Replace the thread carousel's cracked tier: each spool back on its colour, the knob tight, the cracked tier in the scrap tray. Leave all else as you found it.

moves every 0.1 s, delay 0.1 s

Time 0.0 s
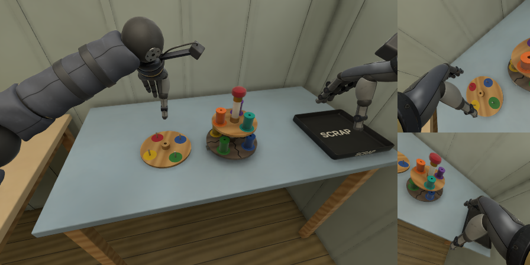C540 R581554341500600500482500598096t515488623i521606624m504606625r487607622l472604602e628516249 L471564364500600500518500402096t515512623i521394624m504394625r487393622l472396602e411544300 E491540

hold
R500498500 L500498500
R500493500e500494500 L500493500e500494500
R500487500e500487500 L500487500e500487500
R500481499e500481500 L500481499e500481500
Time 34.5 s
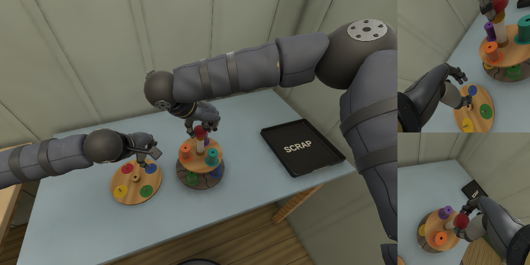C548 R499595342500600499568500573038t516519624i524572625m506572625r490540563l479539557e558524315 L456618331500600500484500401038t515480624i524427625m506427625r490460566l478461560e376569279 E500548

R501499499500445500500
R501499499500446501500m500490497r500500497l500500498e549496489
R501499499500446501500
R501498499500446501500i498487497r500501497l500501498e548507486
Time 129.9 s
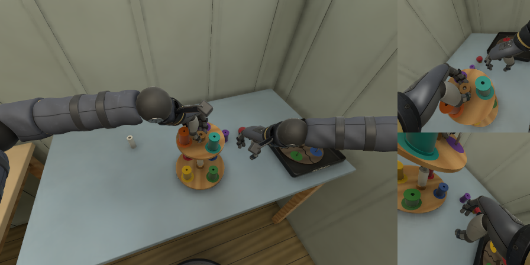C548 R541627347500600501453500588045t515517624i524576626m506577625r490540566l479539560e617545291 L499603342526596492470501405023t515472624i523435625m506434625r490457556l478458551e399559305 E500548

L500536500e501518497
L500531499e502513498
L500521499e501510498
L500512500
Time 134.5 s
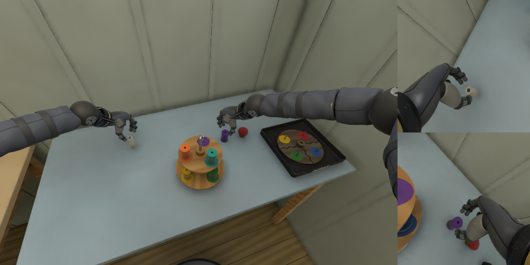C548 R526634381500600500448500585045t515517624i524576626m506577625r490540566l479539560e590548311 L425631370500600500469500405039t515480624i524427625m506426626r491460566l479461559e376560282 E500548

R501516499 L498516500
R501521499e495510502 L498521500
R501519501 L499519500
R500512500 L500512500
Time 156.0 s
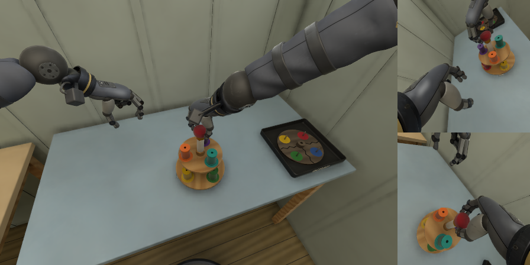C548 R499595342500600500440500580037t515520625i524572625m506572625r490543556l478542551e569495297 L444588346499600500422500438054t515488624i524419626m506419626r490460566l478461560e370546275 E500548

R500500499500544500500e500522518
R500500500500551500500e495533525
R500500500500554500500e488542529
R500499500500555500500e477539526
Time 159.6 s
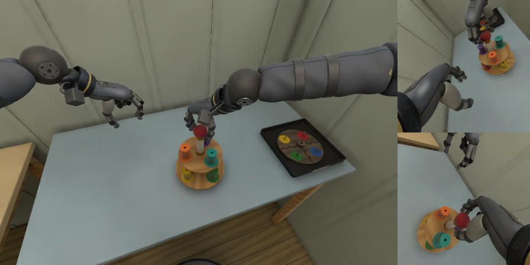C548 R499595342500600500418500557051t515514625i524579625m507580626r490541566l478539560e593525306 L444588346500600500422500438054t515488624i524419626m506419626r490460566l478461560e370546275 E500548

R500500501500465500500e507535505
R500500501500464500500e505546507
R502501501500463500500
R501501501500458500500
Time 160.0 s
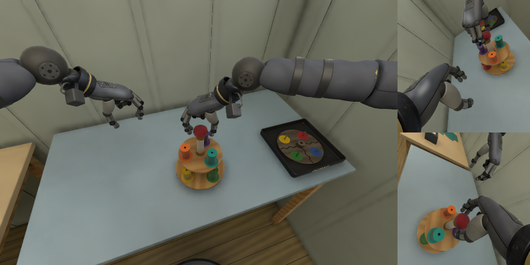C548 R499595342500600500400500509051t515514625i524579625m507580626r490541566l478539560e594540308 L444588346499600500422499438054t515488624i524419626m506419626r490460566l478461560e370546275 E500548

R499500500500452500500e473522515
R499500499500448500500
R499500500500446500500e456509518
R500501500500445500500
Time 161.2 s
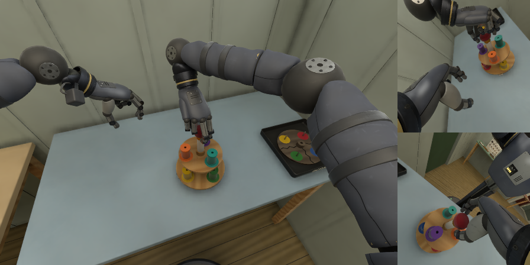C548 R499595342500600500543500410051t515514625i524579625m507580626r490541566l478539560e547540318 L444588346500600500422500438054t515488624i524419626m506419626r490460566l478461560e371546275 E500548

hold
R501500500500500499500
hold
Rt500505500i500495500m500495500
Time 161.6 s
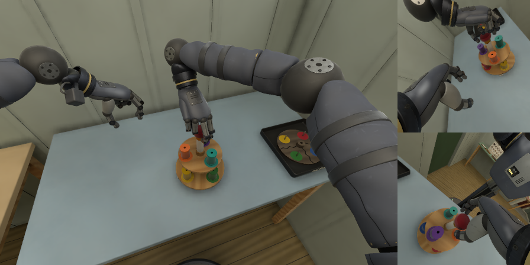C548 R499595342501600500543500410051t515514625i524579625m507580626r490541566l478539560e546540318 L444588346499600500422500438054t515488624i524419626m506419626r490460566l478461560e370546275 E500548

hold
R500501500500501500500t500505500i500495500m500495500e500497499
Rt500500499i500495500m500494500
R500500500500502500500i500495500m500494500
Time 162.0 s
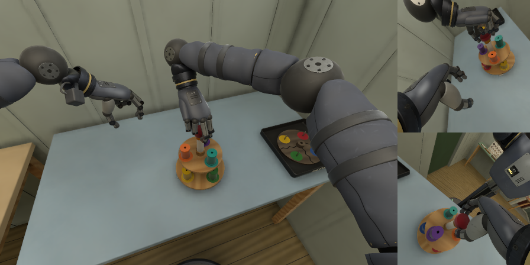C548 R499595342501600500542500409041t515517624i524573625m507573626r490541566l478539560e546539318 L444588346499600500422500438054t515488624i524419626m506419626r490460566l478461560e370546275 E500548

R500499500500505501500t500501500i499500500m500499500
R500499500500512501500t501511499i499497499m499497498r500500499l501500499
R500500500501530500500t502519497i499493498m499493497r500500497l501500497
R500500500500547500500t502523495i499490498m499489497e533503501
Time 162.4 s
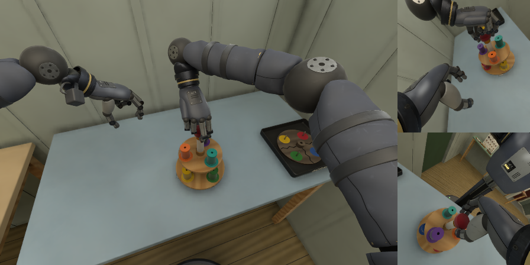C548 R499595342501600501512501401038t515520624i524573625m506573625r490541564l479539558e551541318 L444588346500600500422500438054t515488624i524419626m506419626r490460566l478461560e370546275 E500548

R501500500500554500500i499489498m500490497r500500497l501500497
R501499500500555500500t501522495i498488498m500489497r500500497l501500498e550497495
R501499500500555501500l500500498
R501499500500555501500r500500497l500500498e555492487
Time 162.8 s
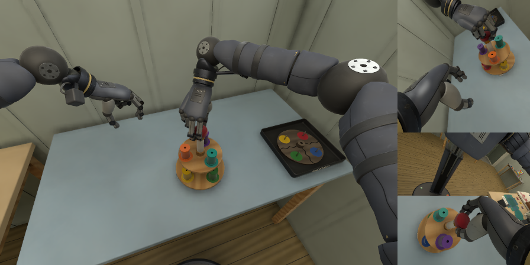C548 R499595342501600500437500423038t514520624i524572625m506573625r490540561l479539555e570540317 L444588346500600500422500438054t515488624i524419626m506419626r490460566l478461560e370546275 E500548

R501499500500555501500
R500499500501555500500r500501497l500501498e545480481
R500499500501553500500
R501500500501550501500e522463481
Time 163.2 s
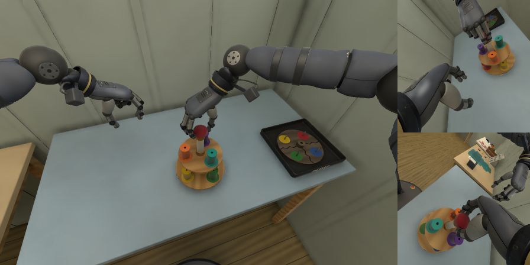C548 R499596342501600500400501490038t514520624i524572625m506573625r490541558l479540553e588533310 L444588346500600500422500438054t515488624i524419626m506419626r490460566l478461560e370546275 E500548

R501499500501543501500r500501498l500501498
R500499500500537500500
R500500500500534499500e473441486
R500499500501527500500r499501499l500501500
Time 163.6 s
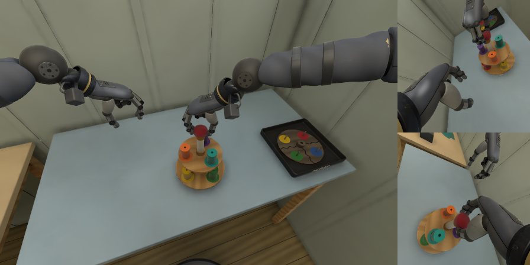C548 R498595342500600500408500538037t514520624i524572626m506573625r490542556l478541551e586512304 L444587346499600500422499438054t515488624i524419626m506419626r490460566l478461560e370546275 E500548

R500499500501520500500
R500499500500515500500
R501499501500514500500e459466485
R501499500500514499500e465474487
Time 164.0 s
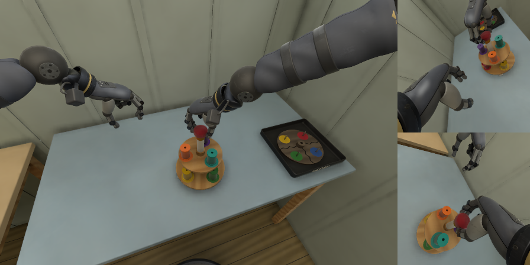C548 R499595342500600500421500562038t515520624i524572626m506573626r489543556l478542551e570495298 L444588346499600500422499438054t515488624i524419626m506419626r490460566l478461560e370546275 E500548

R501500499499513499500
R501500500500513500500e503502501
R501499500500514501500
R501500500500522500500
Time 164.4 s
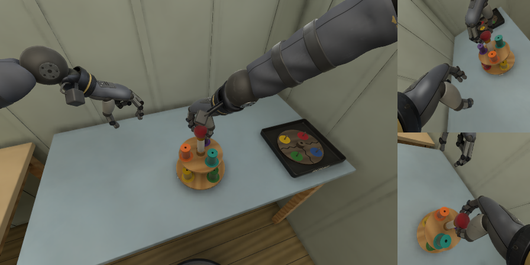C548 R499595342500600500433500574038t514520624i524572626m506573626r489543556l478542551e568493297 L444588346500600500422500438054t515488624i524419626m506419626r490460566l478461560e370546275 E500548

R501500500500536500500
R501500500500548500500e496519516
R500500500500553500500e492530524
R501500500500555500500e487540529
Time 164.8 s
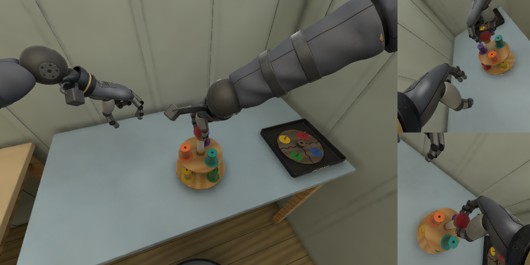C548 R499595342500600500490500599038t514520624i524572626m506573626r489543556l478542551e568502304 L444588346500600500422500438054t515488624i524419626m506419626r490460566l478461560e370546275 E500548

R501500500500555500500e480544528
R501500500500555499500
R501499500499555499500
R501499499500555499500
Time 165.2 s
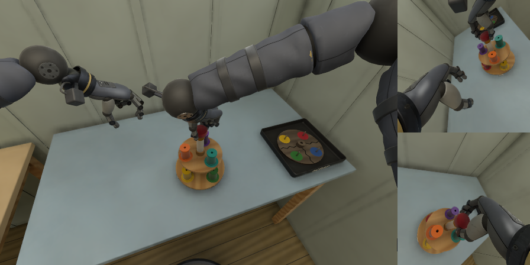C548 R499595342500600500565500576038t514520624i524572626m506572625r489543556l478542551e555515312 L444587346499600500422500438054t515488624i524419626m506419626r490460566l478461560e370546275 E500548

R501500499500555500500e470524509
R501499499500555500500e480537512
R501500499500555500500
R501500499500546500500e484517503
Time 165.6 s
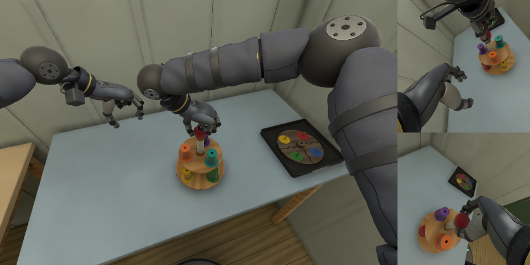C548 R499596342500600500600500505037t515520624i524572626m506572625r489543556l478542551e545528316 L444588346499600500422499438054t515488624i524419626m506419626r490460566l478461560e370546275 E500548

R500499499500525499500
R500499499500508500500
hold
hold
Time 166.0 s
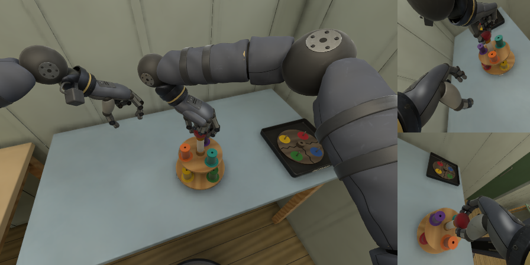C548 R499595342500600500598500481037t515520624i524572626m506572625r489543556l478542551e543529315 L444587346499600500422499438054t515488624i524419626m506419626r490460566l478461560e370546275 E500548

Rt501513498i499493499m500493498
R501499499500498500500t500502500i500499500m500499500e503502501
R501499499500495500500t500499500i500501500m500501500e504505502
R500500499500490500500t500498500i500503500m500503500e506506502
R500500500500473500500t499497500i500504500m500504500
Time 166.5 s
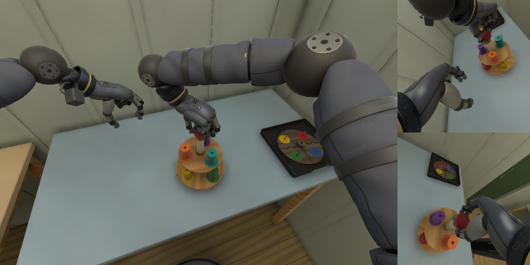C548 R499595342500600500599500486041t516518625i524573626m506573626r489543556l478542551e544530316 L444588346500600500422500438054t515488624i524419626m506419626r490460566l478461560e370546275 E500548

R500500500500456500500t499495500i500506500m500506500r500499501l500499501
R501499500501447500500r501497503l500500503e523481497
R501499499500445500500t500498500r500498506l500499504
R501499500500445500500r500499504l501498506e534484495
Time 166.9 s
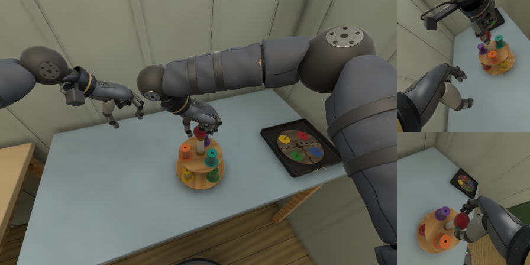C548 R499596342500600500587500548052t515513625i524579626m506579626r490540558l478542553e554525316 L444588346500600500422500438054t515488624i524419626m506419626r490460566l478461560e370546275 E500548

R501500500500445500500t500501500r500500503
R500500500500445500500r500501504l501500502e545492492
R500500500500445500500l500500502
R500500499500446500500r500500502e550503489
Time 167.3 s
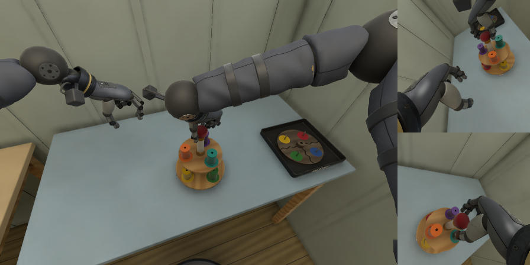C548 R499595342500600500525500597051t515514625i524580626m506580626r490540563l478540558e572521313 L444588346500600500422500438054t515488624i524419626m506419626r490460566l478461560e370546275 E500548

R501500499499446500500r500500502
R501500500499450500500l501499501e542506486
R501500501500454501500r500500501
R500500501500458501500
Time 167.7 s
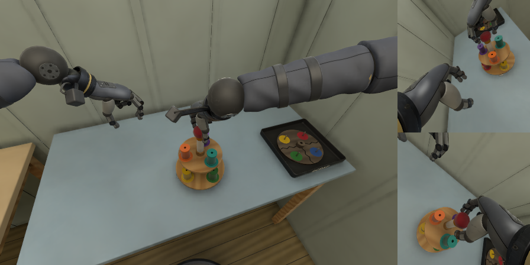C548 R499595342501600500443500582051t515514625i524580626m506580626r490540566l479539560e589524308 L444587346499600500422499438054t515488624i524419626m506419626r490460566l478461560e370546275 E500548

R500500501499463501500
R500500502499466501500
R500500502500467501500
R500500501500465500500e506534505
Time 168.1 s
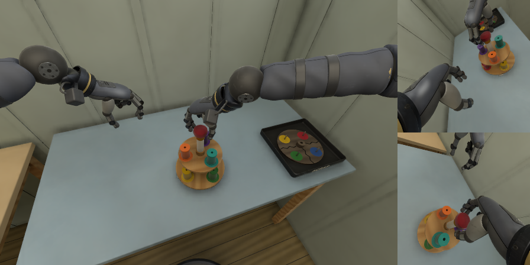C548 R499595342500600500412500548051t515514625i524580626m506580626r490540566l479539560e594529306 L444587346500600500422500438054t515488624i524419626m506419626r490460566l478461560e370546275 E500548

R501500500500464500500
R501501500500461500500
R500500500500456500500 L500500500
R499500500500451500500
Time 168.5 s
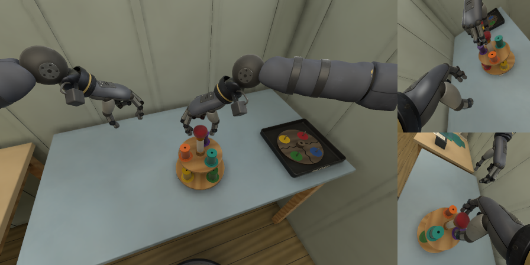C548 R499596342500600500401500487051t515514625i524580626m506580626r490540566l479539560e591543310 L444588346499600500422499438054t515488624i524419626m506419626r490460566l478461560e370546275 E500548

R499500500500448500500
R499500500501446500500e454508518
R500500500501445500500
R500500500500444499500e446498512
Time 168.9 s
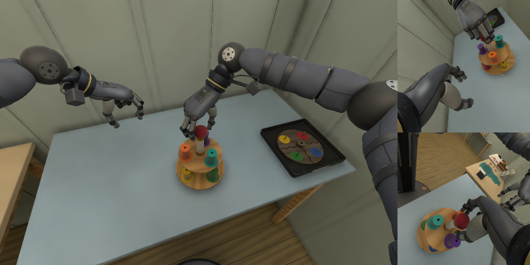C548 R499595342499600500439500421051t515514625i524580626m506580626r490540566l479539560e573549317 L444588346499600500422499438054t515488624i524419626m506419626r490460566l478461560e370546275 E500548

R500500499500444499500
R500500500501445499500e448487505
R500500500501445499500e454475500
R501499500501448499500e461472498
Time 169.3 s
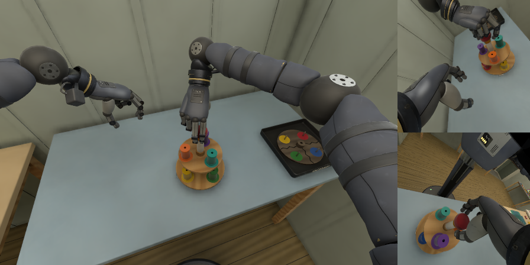C548 R499596342499600499505499400051t515514625i524580626m506580626r490540566l479539560e552544319 L444588346499600500422499438054t515488624i524419626m506419626r490460566l478461560e370546275 E500548

R501499501501467499500
R501499501501488499500
hold
hold
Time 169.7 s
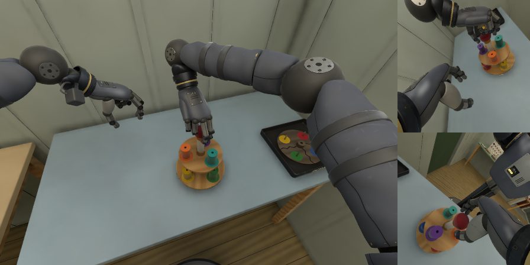C548 R499595342500600500543500410051t515514625i524580626m506580626r490540566l479539560e547540318 L444588346500600500422500438054t515488624i524419626m506419626r490460566l478461560e370546275 E500548

hold
hold
R499500499
hold
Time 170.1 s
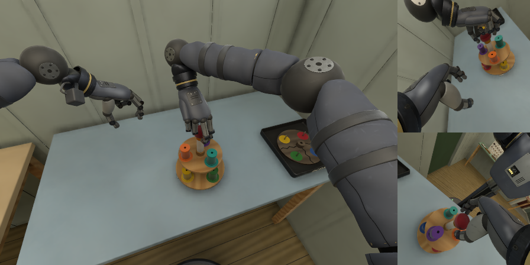C548 R499595342500600500543500410051t515514625i524580626m506580626r490540566l479539560e547540318 L444588346500600500422500438054t515488624i524419626m506419626r490460566l478461560e370546275 E500548

hold
R500500500t500504500i500495500m500495500
Rt500505500m500494500
R500500500500501500500t500505500i500494500m500494500
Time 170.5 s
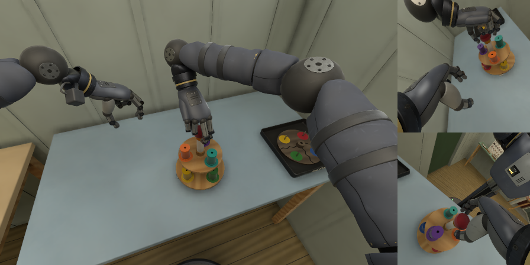C548 R499595342500600500543500410047t515516625i524577626m506577626r490540566l479539560e546540318 L444588346499600500422500438054t515488624i524419626m506419626r490460566l478461560e370546275 E500548

R500500500500502500500t500505500i500494500m500494500
R500500500500504500500t500500499i500493500m500494500
R500500500500509500500t500504499i499497499m500497499
R500500500500526500500t501513497i499494498m500494497r500500498l500500498
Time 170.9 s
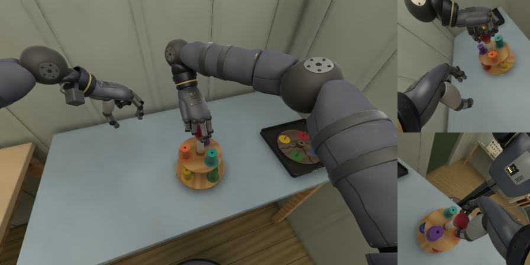C548 R499595342500600500539500408040t515517625i524572626m506572626r490540566l479539560e547540318 L444588346499600500422500438054t515488624i524419626m506419626r490460566l478461560e370546275 E500548

R500500500500544500500t502522495i499491497m500491496r500500497l501500497e530502501
R501500500500553501500t502523495i499489498m500490497r500500497
R501499500500555501500r500500497l501500497e551498496
R501499500500556500500i498489498m499490497r500500497
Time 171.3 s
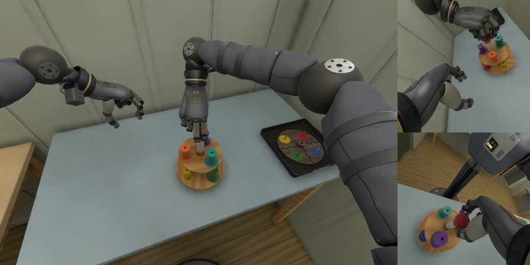C548 R499596342500600500477500403037t514520624i524572625m507572625r490540563l479539557e563541318 L444587346500600500422500438054t515488624i524419626m506419626r490460566l478461560e370546275 E500548

R501499500500556500500r500500497l500500498e553493489
R501499499501555501500r500500497l500500498
R501499499501555501500e547482482
R501499500500553500500t503522495r500501497l500501498
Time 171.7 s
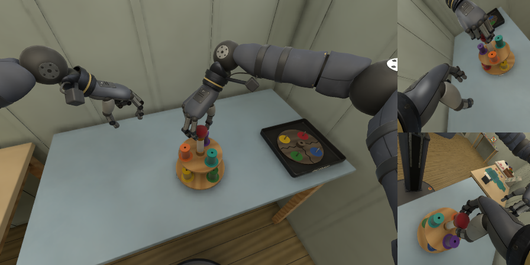C548 R499596342501600500413501451037t514520624i524572625m506572625r490540559l479539554e584536312 L444587346500600500422500438054t515488624i524419626m506419626r490460566l478461560e370546275 E500548

R500499500501551500500e523465482
R500499499501544501500
R500499499501537501500r500501499l500501499e497453485
R500499499500533500500
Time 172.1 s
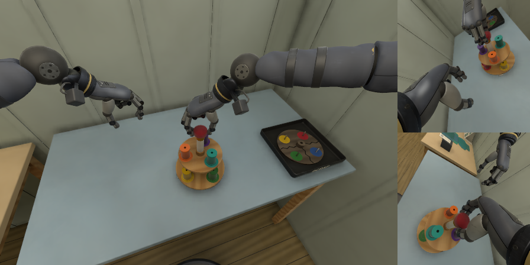C548 R499596342500600500402500518037t514520624i524572626m506572625r490541557l479540553e590521306 L444587346499600500422499438054t515488624i524419626m506419626r490460566l478461560e370546275 E500548

R499499499500529499500e466439485
R499499499500522500500r499501499l500501499e459445485
R500499499501516500500
R500499500501514499500e458464484
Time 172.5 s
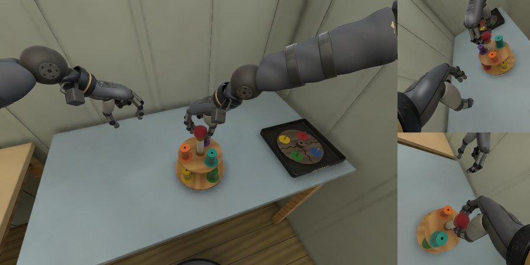C548 R499596342499600500415500553037t514520624i524572626m506572625r490542556l478541551e574499299 L444588346499600500422499438054t515488624i524419626m506419626r490460566l478461560e370546275 E500548

R500499499500513499500e465475487
R500499499500513499500
R500500499500514500500
R500499499500514500500
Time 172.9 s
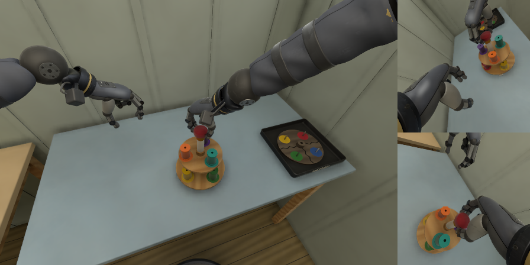C548 R499596342501600500429500570037t514520624i524572626m506572625r490542556l478542551e567492296 L444588346500600500422500438054t515488624i524419626m506419626r490460566l478461560e371546275 E500548

R501499499500520500500
R500500499500535500500
R499500500500548500500e498521517
R499499500500553500500e494532525
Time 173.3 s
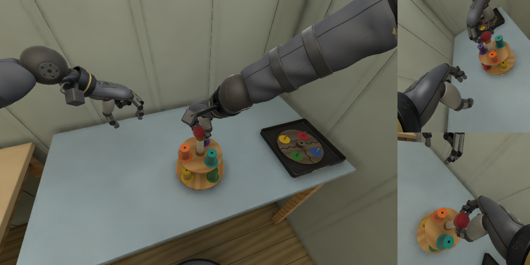C548 R499596342500600500459500591037t515520624i524572626m506572625r490542556l478542551e568498301 L444588346499600500422499438054t515488624i524419626m506419626r490460566l478461560e370546275 E500548

R500499500500555500500e488541529
R500499500500556500500e475536525
R500499500500556499500
R500499499499556499500
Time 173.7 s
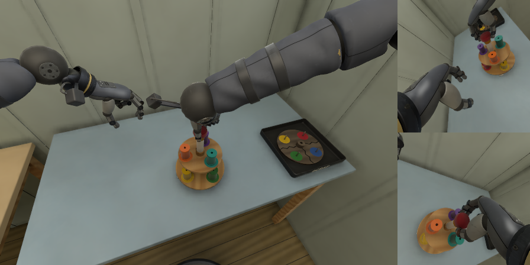C548 R498596342499600500537500593037t515520624i524572626m506572625r490542556l478542551e559512310 L444588346499600500422499438054t515488624i524419626m506419626r490460566l478461560e370546275 E500548

R500499499499556499500e460513506
R500499500500556500500e469525509
R499499499500555500500e482545515
R500499499499555500500
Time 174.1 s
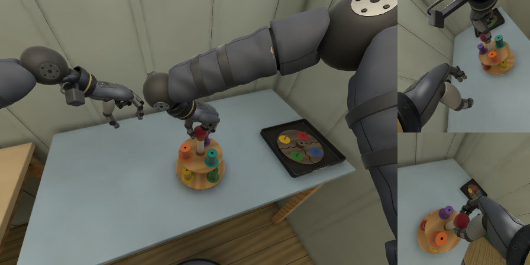C548 R499596342500600501593500537037t514520624i524572626m506572625r490542556l478542551e547523315 L444588346499600500422500438054t515488624i524419626m506419626r490460566l478461560e370546275 E500548

R501500499498549500500e484521504
R500499499499529500500
R500499499500510500500
hold
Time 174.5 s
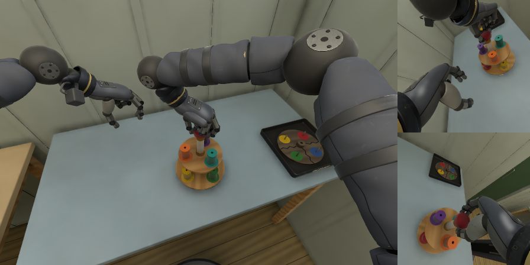C548 R499596342500600501598500482037t514520624i524572626m506572625r490542556l478542551e543528316 L444587346500600500422500438054t515488624i524419626m506419626r490460566l478461560e370546275 E500548

hold
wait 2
R501499499
hold
hold
